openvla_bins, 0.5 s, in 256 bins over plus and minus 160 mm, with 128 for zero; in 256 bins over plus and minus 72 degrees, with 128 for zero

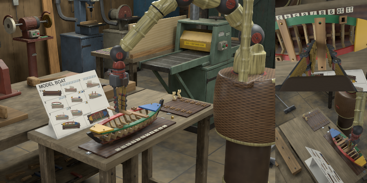R -90 82 2031, 1 95 30, -68 23 -70, 25. Camera 828, 0 -96 -29

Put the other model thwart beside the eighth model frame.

123 151 121 128 123 127 31
